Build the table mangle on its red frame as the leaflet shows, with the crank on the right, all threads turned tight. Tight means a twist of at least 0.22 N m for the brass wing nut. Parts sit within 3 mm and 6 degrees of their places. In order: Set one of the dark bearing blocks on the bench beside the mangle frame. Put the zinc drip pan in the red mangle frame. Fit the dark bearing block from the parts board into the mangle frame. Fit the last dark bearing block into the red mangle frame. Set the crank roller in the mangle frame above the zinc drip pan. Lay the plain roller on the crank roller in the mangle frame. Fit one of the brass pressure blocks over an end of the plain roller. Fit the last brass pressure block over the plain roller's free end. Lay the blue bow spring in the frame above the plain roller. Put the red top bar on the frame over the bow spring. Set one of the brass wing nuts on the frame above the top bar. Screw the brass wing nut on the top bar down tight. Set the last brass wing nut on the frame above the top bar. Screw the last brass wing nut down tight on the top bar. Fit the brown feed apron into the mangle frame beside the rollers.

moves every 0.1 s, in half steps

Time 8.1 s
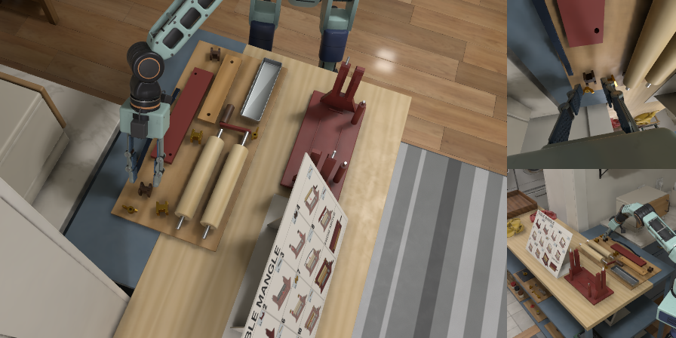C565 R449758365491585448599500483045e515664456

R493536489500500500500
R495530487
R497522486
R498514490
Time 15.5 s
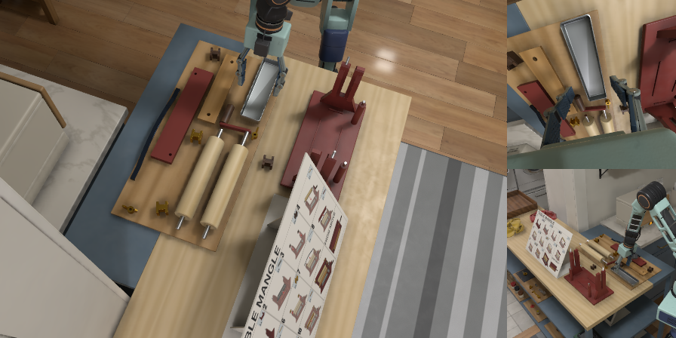C565 R517755429494598479595499468084e559615478

hold
hold
hold
R502516498500500500490
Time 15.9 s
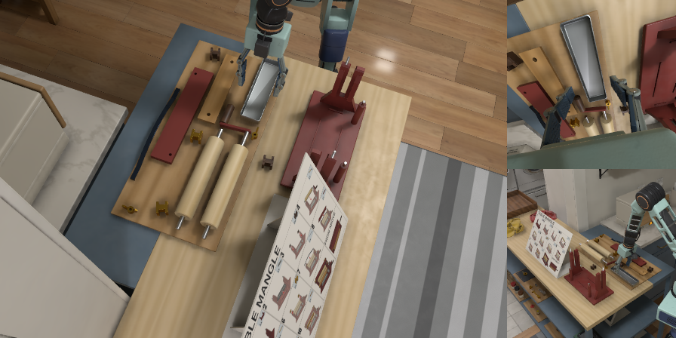C565 R517756429493598480595500468083e560616478

R503530493
R500536492
R498532492500502500500
R499526496
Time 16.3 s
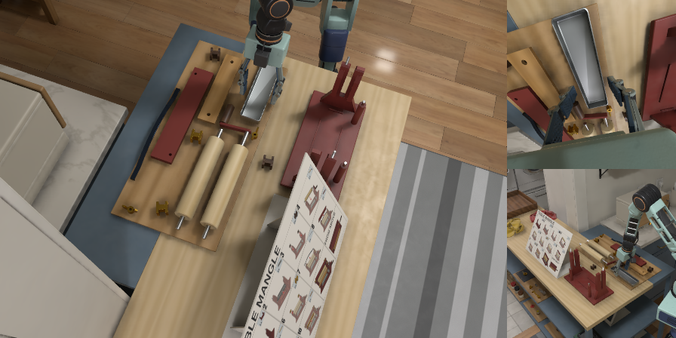C565 R517764428493598480594500467074e557620473

R499518496500500500500
hold
R500502500
hold
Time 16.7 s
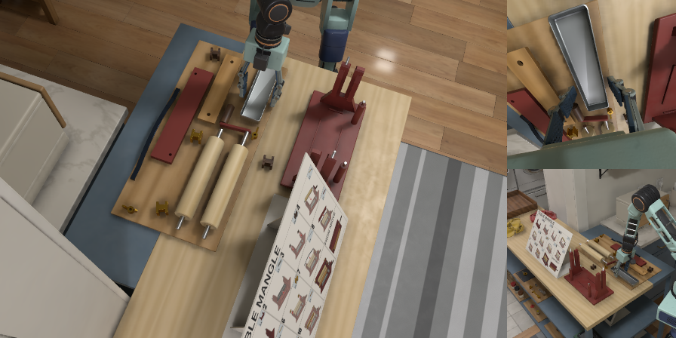C565 R517766428493598480595500467074e555621471

R500500500500500500470
hold
hold
hold
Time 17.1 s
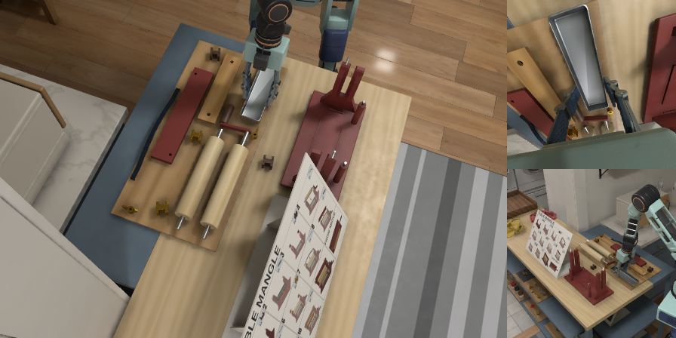C565 R517766427493598480595500467055e555621471

hold
hold
hold
hold
